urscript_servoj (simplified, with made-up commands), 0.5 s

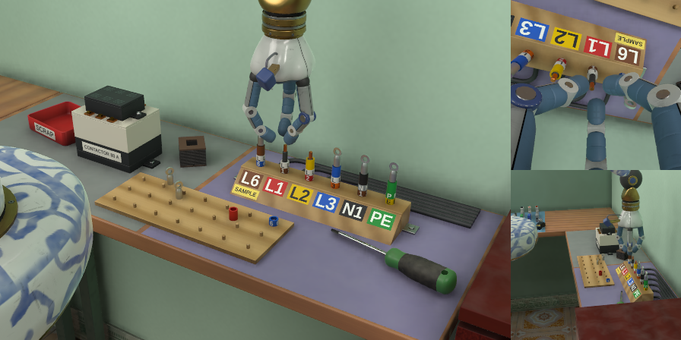R joints 8 45 7 93 -7 42 -80, 567 -26 821, 0 0 -100, 14 99 0, 16, tips 0 -16 146, 14 8 146, -14 8 146. Torso joints 519. Base. Camera -151 -544 1243, 69 54 -48, 62 -78 1
servoj([0.1371, 0.7939, 0.1200, 1.6274, -0.1296, 0.7245, -1.3904])
rq_move(226)
set_thumb([0.000, -0.016, 0.146])
set_index([0.014, 0.008, 0.146])
set_middle([-0.014, 0.008, 0.146])
set_torso([0.519])
set_base([0.000, 0.000, 0.0000])

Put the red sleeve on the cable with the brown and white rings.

servoj([0.1539, 0.7467, 0.1198, 1.9835, -0.2028, 0.4234, -1.4467])
rq_move(223)
set_index([0.015, 0.009, 0.146])
set_middle([-0.015, 0.008, 0.146])
set_base([0.000, 0.000, 0.0003])
